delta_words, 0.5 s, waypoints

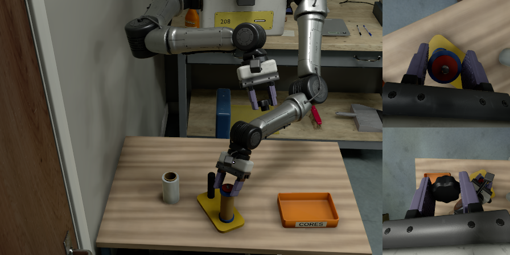R 184 669 1038, 22 82 -52, -98 17 -14, 38. L 102 998 1071, -33 82 -47, -81 0 59, 49. Base. Camera 2004, 0 58 81, 100 1 0

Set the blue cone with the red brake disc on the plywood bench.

R left 1 close 6 L up 6 tipaway 0 close 3 B500500500
